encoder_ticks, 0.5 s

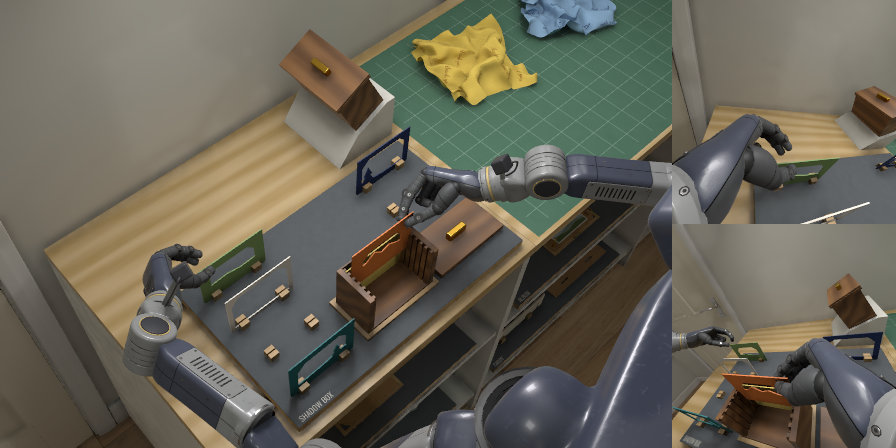R joints 69 53 -100 108 53 -28 64, 497 -63 976, 8 82 -57, 100 -7 4, 0, tips 15 41 124, 23 53 125, 4 53 125, -10 38 58, -22 42 51. L joints 39 54 -44 44 91 -56 -7, 681 240 938, 7 -79 -60, -100 -6 -3, 20, tips 15 -29 125, 23 -64 125, 7 -65 125, -10 -40 66, -22 -39 59. Torso joints 609. Base. Camera 2 566 2047, 43 -40 -81, -68 -74 1
2828,2655,905,3273,2654,1732,2773,0,15,41,124,23,53,125,4,53,125,-10,38,58,-22,42,51,2487,2659,1546,2548,3086,1408,1965,20,15,-29,125,23,-64,125,7,-65,125,-10,-40,66,-22,-39,59,609,0,0,2048

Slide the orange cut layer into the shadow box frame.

2836,2637,863,3238,2649,1778,2747,0,17,62,115,21,42,121,5,43,119,-10,38,58,-22,42,51,2487,2659,1546,2548,3086,1408,1964,20,15,-29,125,23,-64,125,7,-65,126,-10,-40,67,-21,-39,59,610,0,0,2048
